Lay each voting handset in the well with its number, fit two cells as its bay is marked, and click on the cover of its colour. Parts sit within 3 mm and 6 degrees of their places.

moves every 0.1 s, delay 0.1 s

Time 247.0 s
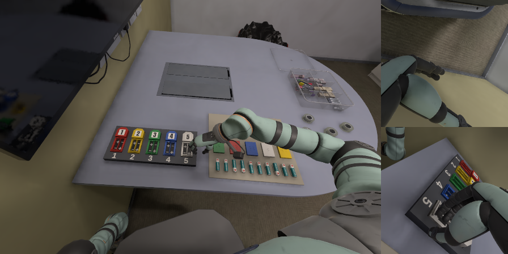C555 R514631314496600500400496506019t513524605i518555605m504555605e607587289 L421717219465505406480402503081t513510603i518411604m503410605e434624238 E483546

R533510485
R520513490
R508513495
R502510498
hold
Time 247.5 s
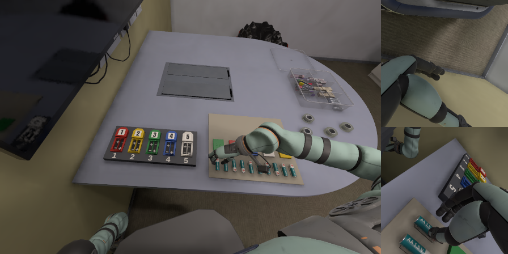C555 R529636308495600500400495506019t513523605i518555606m504555605e619579277 L421717219465505406480402503081t513510603i518411604m503410605e433624238 E483546

hold
hold
hold
hold
R498499500
hold
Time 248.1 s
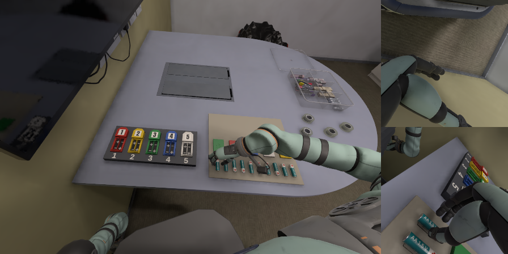C555 R530638308495600500400495506019t513523605i518555606m504555605e619579277 L421717219465505406480402503081t513510603i518411604m503410605e433624238 E483546

R499498499
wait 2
R501500499
R502501500501500500500
R501504500
R500507499
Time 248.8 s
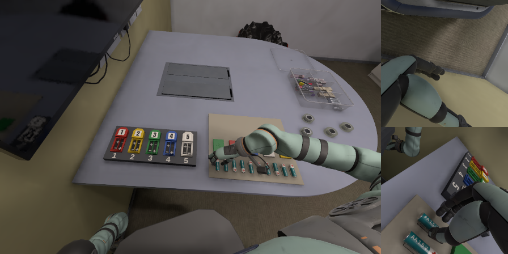C555 R530638308495600500400495506019t513523605i518555606m504555605e619580277 L421717219465505406480402503081t513510603i518411604m503410605e433624238 E483546

R500508499
R500506499
hold
R499500498
hold
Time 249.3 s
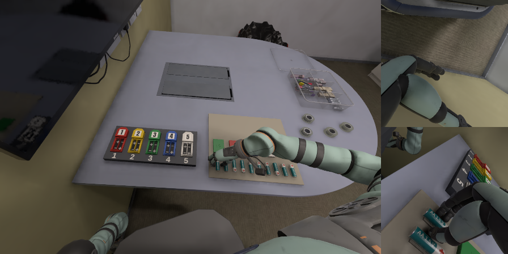C555 R530642308495600501400495506019t513523605i518555606m504555605e618582276 L421717219465505406480402503081t513510603i518411604m503410605e433624238 E483546

hold
Rt501503500i500496500m500497500
Rt501506500i500494500m500495500
Ri500494500m500495500
R499500499500501501500t501507500i500494500m500495500
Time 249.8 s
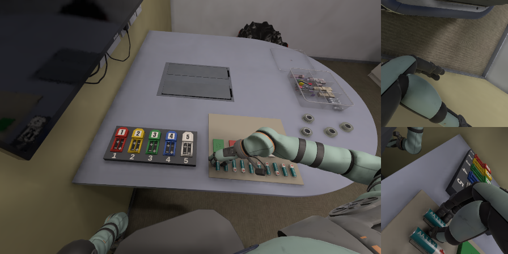C555 R530642308495600501400495506015t512524605i518551606m504552606e618582276 L421717219465505406480402503081t513510603i518411604m503410605e433624238 E483546

Rt501508499i500499499m500500499
Rt500509499
Rt500507498i499495498m500498499
Rt501511497i499491498m500495499
Rt502516495i499488497m500493499
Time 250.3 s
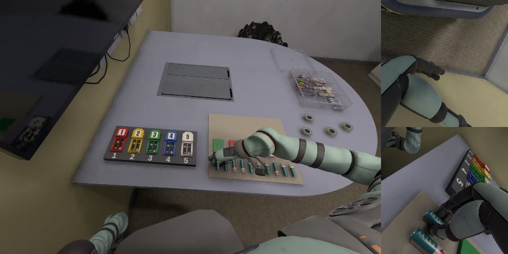C555 R530642308495600501400495507011t512527606i518550605m504551605e618582276 L421717219465505406480402503081t513510603i518411604m503410605e433624238 E483546

Rt502517494i499488496m500494498
hold
hold
Ri500489496
hold
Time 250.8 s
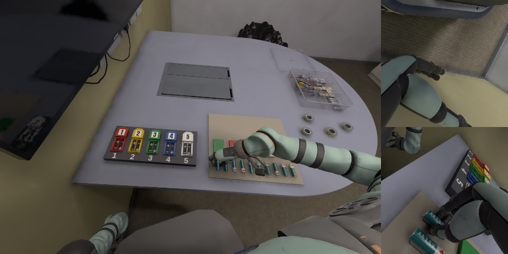C555 R530642308494600501400494507009t512527605i517548606m503549605e618582276 L421717219465505406480402503081t513510603i518411604m503410605e433624238 E483546

R500500499
R500499499
R500497499
R500492499
R499485499
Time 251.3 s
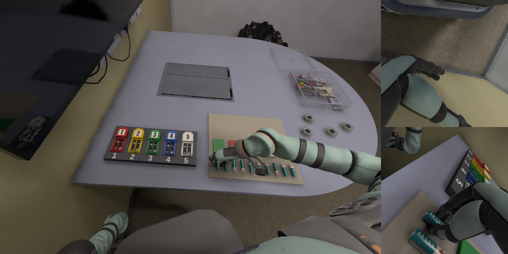C555 R530641308494600501400494507009t512527605i518548606m503549605e618582275 L421717219465505406480402503081t513510603i518411604m503410605e433624238 E483546

R495477500
R489474501
R477481503
R465490506501499500500e477519526
R458496507e469524529
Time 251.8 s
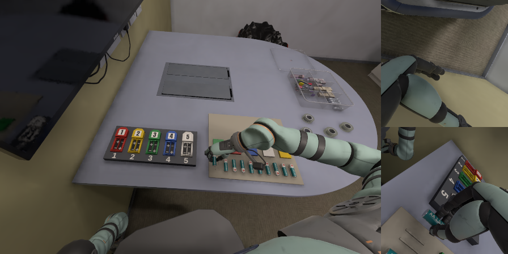C555 R523632309495600501400494507009t512527605i518548606m503549605e616581280 L421717219465505406480402503081t513510603i518411604m503410605e433624238 E483546

R455498507501500500500e464526528
R455498507502500500500
R455498507502500500500
R455498507
R456498507502500500500
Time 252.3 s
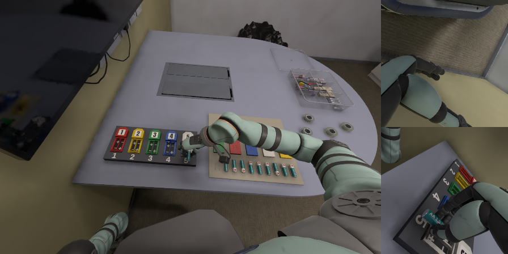C555 R498631314495600503400495506009t512527605i518548606m503549605e597594295 L421717219465505406480402503081t513510603i518411604m503410605e434624238 E483546

R456498507
R456498507502500501500e458506517
R456498507
R456498507502500500500
R456499507
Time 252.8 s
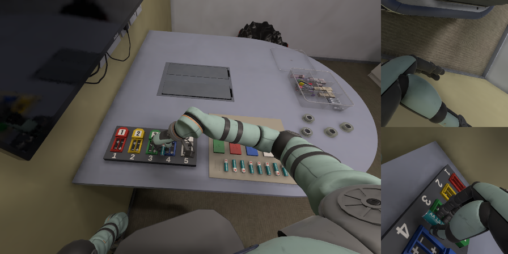C555 R474631318495600506400495506009t512527605i518548606m503549605e573599305 L421717219465505406480402503081t513510603i518411604m503410605e434624238 E483546

R456499507
R456498508502500501500
R457498508
R457498508502500501500e457492502
R457499508e457490500
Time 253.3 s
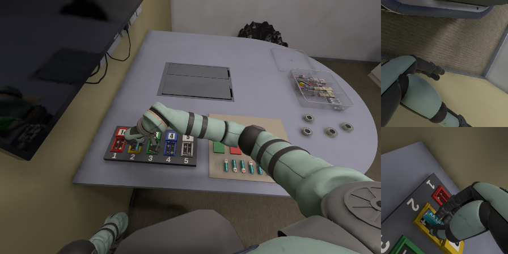C555 R450631323496600508400495505009t512527605i518548606m503549605e549598309 L421717219465505406480402503081t513510603i518411604m503410605e434624238 E483546

R458500508502500501500
R462502507
R473506505
R484508503
R494505501
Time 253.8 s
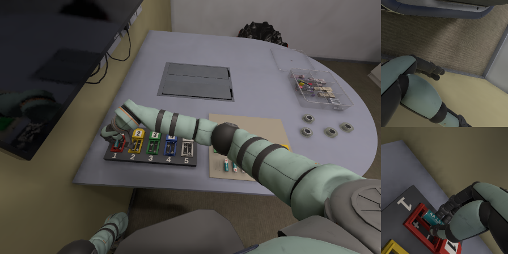C555 R430634327496599509400495505009t512527605i518548606m503549605e527593307 L421717219465505406479402502081t513510603i518411604m503410605e434624238 E483546

R499501500501500500500
hold
hold
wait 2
R503498500
hold
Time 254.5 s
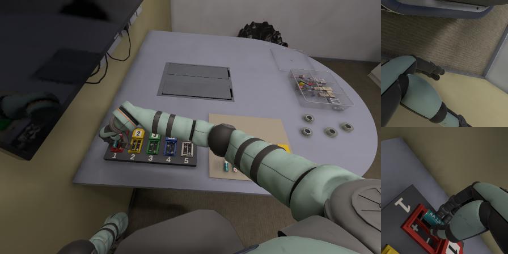C555 R429635327496599510400495505009t512527605i518548606m503549605e525593306 L421717219465505406480402503081t513510603i518411604m503410605e434624238 E483546

hold
hold
R498499499500501500500
R496499499500502500500
R497500499
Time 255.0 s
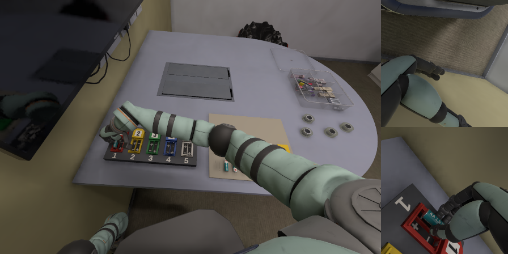C555 R429635327496599510400495506009t512527605i518548606m503549605e525593306 L421717219465505406480402503081t513510603i518411604m503410605e434624238 E483546

R500502499500501501500
R501502498
R501501497499500500500
R501501498495500500500
R501502501492500501500
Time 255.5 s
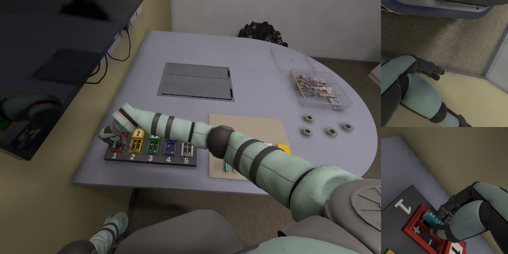C555 R428636327496599510400495507009t512527605i518548606m503549605e524594305 L421717219465505406480402503081t513510603i518411604m503410605e434624238 E483546

R500501501494500501500
Rt501517494
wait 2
Rt500509497i500495498m500498499
R501500500t501500500i500500501m500499500
Rt500499500i500501500m500501500
Rt500499500i500502500m500502500
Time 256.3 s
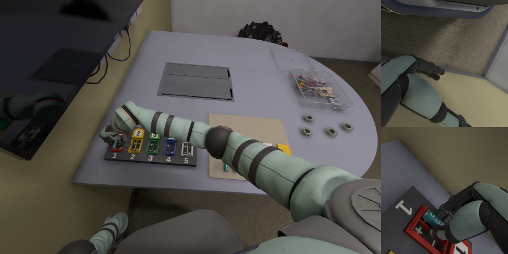C555 R428637327495600502400495508011t512526605i518549606m503550605e523594305 L421717219465505406480402503081t513510603i518411604m503410605e434624238 E483546

Rt500498500i500502499m500503500
Rt500498500i500503500m500503500
Rt500496500i500507500m500504500
Rt500498500i499507500
Rt501500499
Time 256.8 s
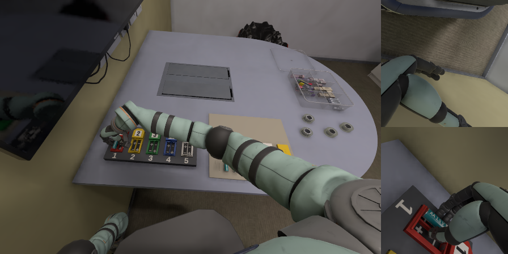C555 R428638327495600502400495508019t512522605i518554606m503554605e523594305 L421717219465505406480402503081t513510603i518411604m503410605e434624238 E483546

Ri500500499
Ri500499500
hold
Ri500499500
R501498499
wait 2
R502495499
R504489498499499502500
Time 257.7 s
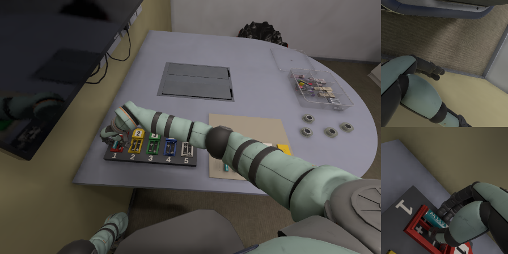C555 R428637327495600502400495508019t513523604i518555605m503555605e523594305 L421717219465505406480402503081t513510603i518411604m503410605e434624238 E483546

R508487498499498504500
R512490498500498505500
R512497499500499504500
R507507499
R502513499
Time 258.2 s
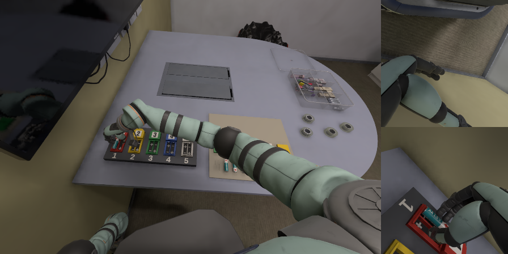C555 R432634326488599501401488506019t513523604i518555605m503555605e529596306 L421717219465505406480402503081t513510603i518411604m503410605e434624238 E483546

R501515499
R501514500
hold
R502510500i500501501
Rm500502502
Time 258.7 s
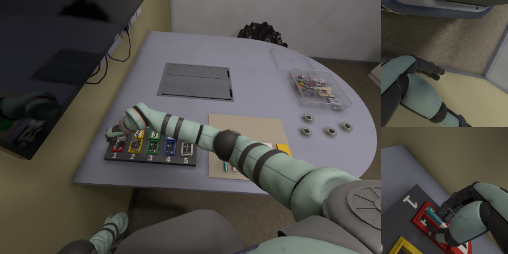C555 R431637327487599501401487505018t513523604i518554605m503554604e529598305 L421717219465505406480402502081t513510603i518411604m503410605e433624239 E483546

hold
R502506499m500503502
R502500499
R505492499i501501501
R511483498
R524481494500500499500m500499500
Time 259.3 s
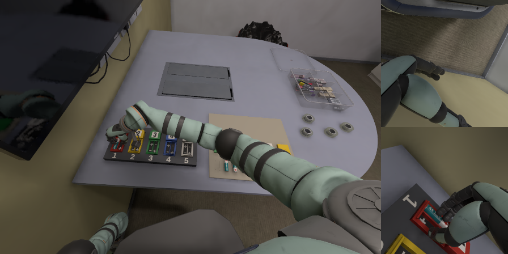C555 R434635326488599500401488506020t513523604i518556606m503557606e531598305 L421717218465505406479402503081t513510603i518411604m503410605e434624238 E483546

R539489491i500499499m500499499
R549496490500500499500i499499499
R555499490e552505501
R556499490499500498500
R556499490
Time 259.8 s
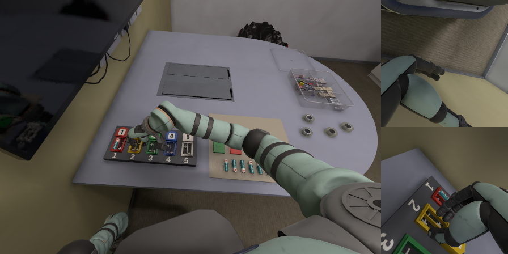C555 R457631322489599501401489506019t513523604i518555605m503556605e552600307 L421717219465505406480402503081t513510603i518411604m503410605e434624238 E483546

R556499489
R556499489499500499500
R557500489499500498500
R557500489e553488481
R556499490500500499500e552484478
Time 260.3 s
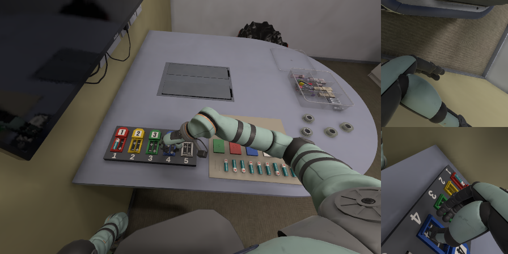C555 R487631316491600501401491506019t513523604i517555605m503556605e581600301 L421717219465505406480402503081t513510603i518411604m503410605e434624238 E483546

R556499490500500499500e550481475
R556500490500500498500e548477472
R556499490e546472469
R556499489499500499500e543467467
R555500489e539462467
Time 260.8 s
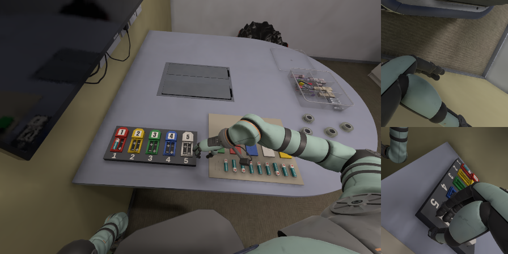C555 R518631311493600501400493506020t513523604i517555605m503556605e609588286 L421717219465505406480402503081t513510603i518411604m503410605e434624238 E483546

R548503491500500498500
R537509494
R523514496
R510514498
R503510499
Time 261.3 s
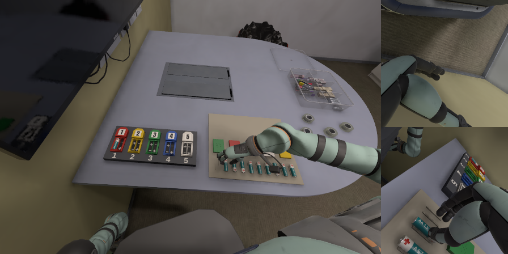C555 R538636307494600500400494507020t513523604i517555605m503556605e623574271 L421717219465505406480402503081t513510603i518411604m503410605e433624238 E483546

hold
hold
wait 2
R499499499
R498499499
hold
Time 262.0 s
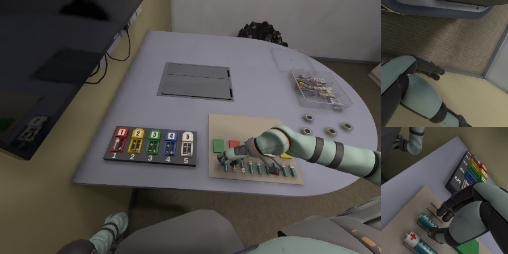C555 R538638307495600500400495506020t513523604i517555605m503556605e623575271 L421717219465505406480402503081t513510603i518411604m503410605e433624238 E483546

hold
R499498499
hold
R499499499
R500503499
R501508499
R500508499
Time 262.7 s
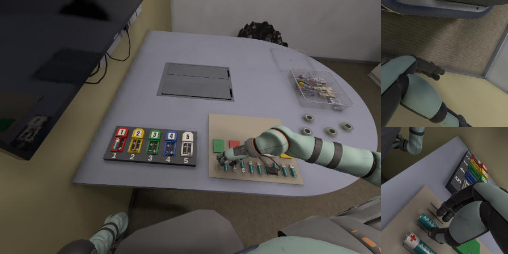C555 R538639307495600500400495506020t513523604i517555605m503556605e622576271 L421717219465505406480402503081t513510603i518411604m503410605e433624238 E483546

R500506499
hold
R499500499
R499499499
Rt500501500
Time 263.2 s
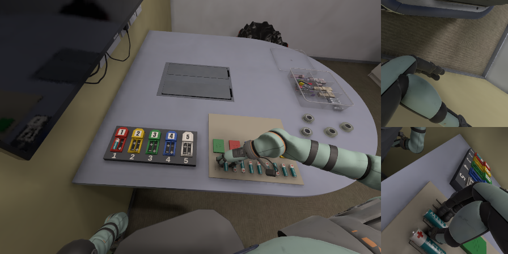C555 R538642307495600500400495507020t513523604i517555605m503556605e622578270 L421717219465505406480402503081t513510603i518411604m503410605e433624238 E483546

Rt500502500i500498500m500497500
Rt500504500i500496500m500495500
Rt500505500i500496500m500495500
R500499499500501500500i500496500m500495500
Rt500505500i500496500m500495500
R499499499t500505500m500500499
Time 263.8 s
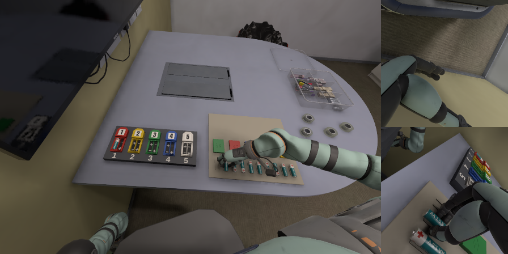C555 R538642307495600500400495507012t513526605i517551605m503551606e622578270 L421717219465505406480402503081t513510603i518411604m503410605e433624238 E483546

Rt500503499i500498499m500498499
Rt501509497i500496498m500497498
Rt501513495i500493497m500495498
Rt501514495i500492497
Rm500494498
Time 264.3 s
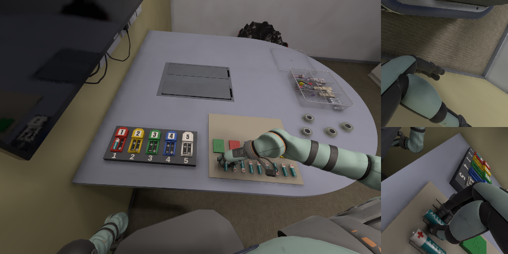C555 R538642307495600500400495507009t513528604i518550605m503550605e622578270 L421717219465505406480402503081t513510603i518411604m503410605e433624238 E483546

hold
hold
Rm501494498
hold
R500498499
R500496499
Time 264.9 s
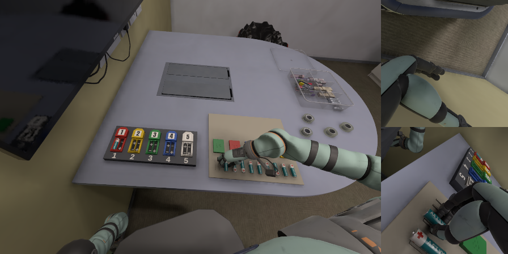C555 R538642307495600500400495507009t513528604i518550605m503550605e622578270 L421717219465505406480402503081t513510603i518411604m503410605e433624238 E483546

R500491499
R499484499
R494477499
R488474501501500500500
R476481504
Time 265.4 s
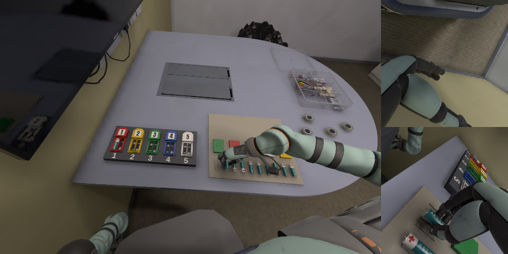C555 R537636307495600500400495507009t513528604i518550605m504550606e622575271 L421717219465505406480402503081t513510603i518411604m503410605e433624238 E483546

R464491506501500500500
R458496508
R455498508501500500500
R455498507502500500500
R455498507e463521529
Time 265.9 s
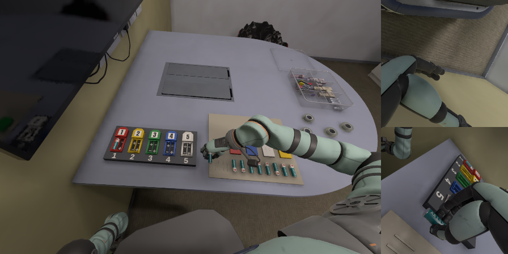C555 R518631311495600502400495507009t513528604i518550605m504550606e611587284 L421717219465505406480402503081t513510603i518411604m503410605e433624238 E483546

R455498507
R455498508502500501500
R455498508
R455498507502500500500
R455498507
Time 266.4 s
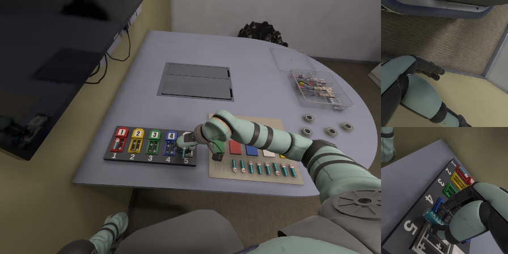C555 R494631316495600504400495507009t513528604i518550605m504550606e589597298 L421717219465505406480402503081t513510603i518411604m503410605e434624238 E483546

R456498508502500500500
R456498508e457502515
R456498508502500501500e458499512
R456499508
R456499508502500501500
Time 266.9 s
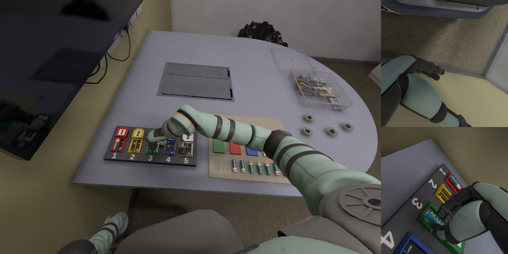C555 R469631321496600507400495507009t513528604i518550605m504550606e565599307 L421717219465505406480402503081t513510603i518411604m503410605e434624238 E483546

R458500508
R461502507
R472506505501500501500
R484508503
R495505501
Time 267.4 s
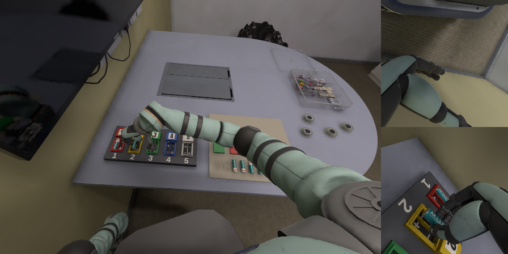C555 R448633325496600509400495506009t513528604i518550605m504550606e544598308 L421717219465505406479402503081t513510603i518411604m503410605e434624238 E483546

R500501500
hold
hold
hold
hold
Rt502512496m500494497
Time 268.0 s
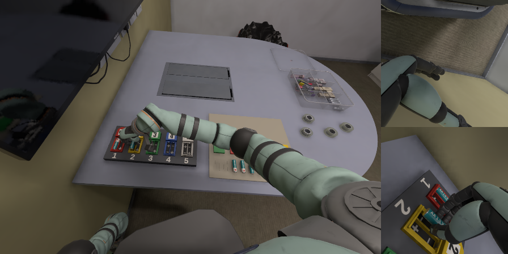C555 R446635326495599509400494506009t513528604i518550605m504550606e543599307 L421717219465505406480402503081t513510603i518411604m503410605e434624238 E483546

R502498500
hold
hold
hold
R498499499503498499500
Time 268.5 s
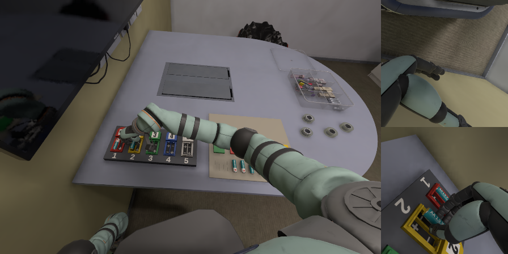C555 R446635326495599509400494506009t514528604i518550605m503549605e543599307 L421717219465505406480402503081t513510603i518411604m503410605e434624238 E483546

R497500499506497499500
R498501499
R499502499
R500502498
R501501497
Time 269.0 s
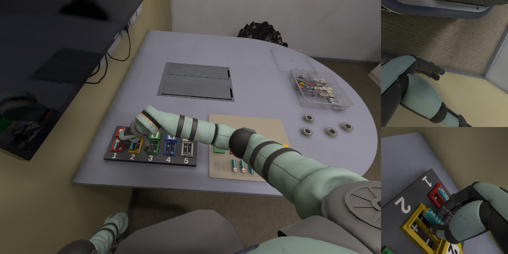C555 R445636326496599514400495504009t514528604i518550605m503549605e542599307 L421717219465505406480402503081t513510603i518411604m503410605e434624238 E483546

R501501499495500500500
R501502501491500500500
R500501500494500501500
R500499499498500501500t500512496i499492497
hold
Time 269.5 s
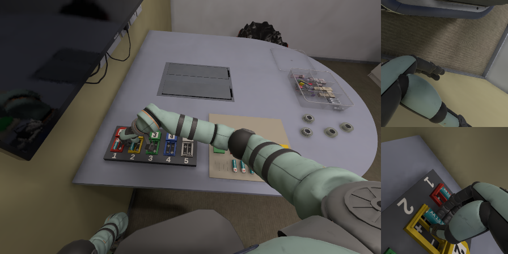C555 R445637326495600506400495504009t514528604i518550605m503549605e541600307 L421717219465505406480402503081t513510603i518411604m503410605e434624238 E483546

hold
R501499500t500509497i499494498m500496498
Rt500503499i500498499m500499499
Rt500499500i500501500m500501500
Rt500499500i501502500m500502500
Rt500499500i500502500m500502500
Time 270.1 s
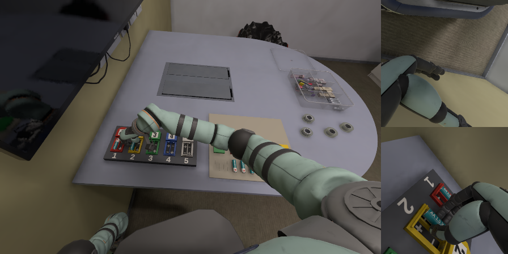C555 R445638326495600505400495504011t514526604i518550605m503550605e541600307 L421717219465505406480402503081t513510603i518411604m503410605e434624238 E483546

Rt500498500i500502500m500502500
Ri500502500m500502500
Rm500503500
Ri500502500
Rt499499500m500502500
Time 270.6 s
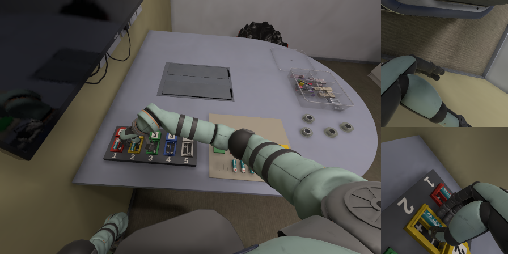C555 R445637326495600505400495504016t514524604i518553605m503553605e541600307 L421717219465505406480402503081t513510603i518411604m503410605e434624238 E483546

hold
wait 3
R501498499
R502493498499500501500
R504487498498500503500
R509488498497501504500
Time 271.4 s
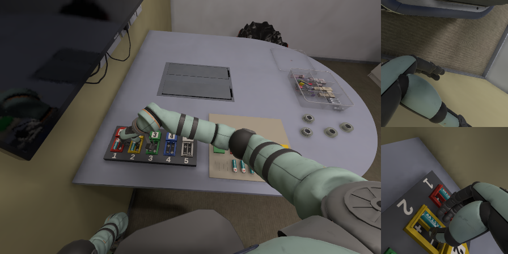C555 R446636325494600504400494504019t513523604i518555605m503555605e542600307 L421717219465505406480402503081t513510603i518411604m503410605e434624238 E483546

R513493499497501504500
R509502499
R504511499
R501513499e500502498
R500511499
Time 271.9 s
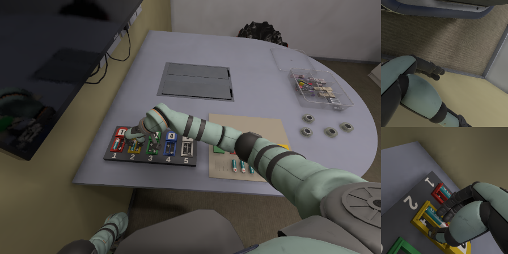C555 R449637325489599501401489505018t513523604i518554605m503555605e547602306 L421717219465505406480402503081t513510603i518411604m503410605e434624238 E483546

R501511499i500501501m500501501
hold
Ri500502502
Rm500502502
R502509500i500503502m500503502
R502504500
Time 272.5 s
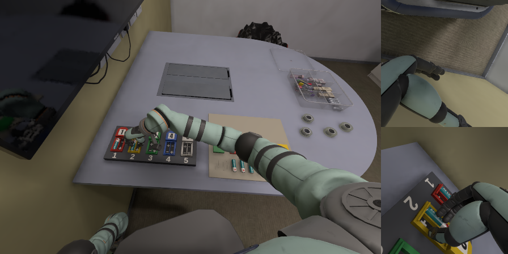C555 R448637326487599501401487505017t513523604i517553605m503554605e546602306 L421717219465505406480402502081t513510603i518411604m503410605e433624239 E483546

R502498500i501504502
R506489498
R513481496i500502500
R527484494500500499500i500499499m500499500
R539492491i500498499m500499499
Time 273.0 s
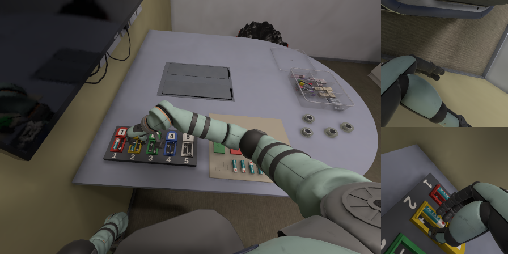C555 R454632324489599501401489505021t513523604i518557606m503556606e550600307 L421717218465505406479402503081t513510603i518411604m503410605e434624238 E483546

R547497490500500499500i500498499
R551499490
R553499490499500498500
R553499490e550493487
R553500489e550490484
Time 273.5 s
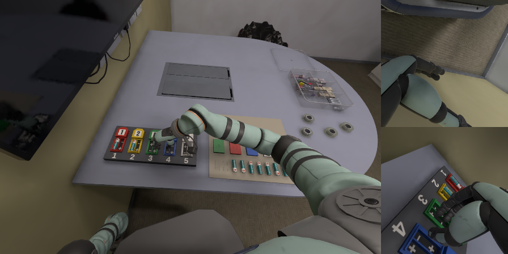C555 R480631319491600501401491506019t513523604i518555605m503555605e574601303 L421717219465505406480402503081t513510603i518411604m503410605e434624238 E483546

R553500489500500499500
R553499490500500498500
R553499490
R553499490
R553499489499500499500
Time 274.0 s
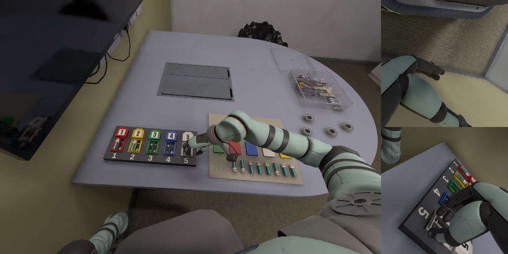C555 R508631314492600501400492506019t513523604i518555605m503555605e601594291 L421717219465505406480402503081t513510603i518411604m503410605e434624238 E483546

R553499489499500498500e540466470
R552500489e536462470
R550500490
R547500491500500498500
R537506493
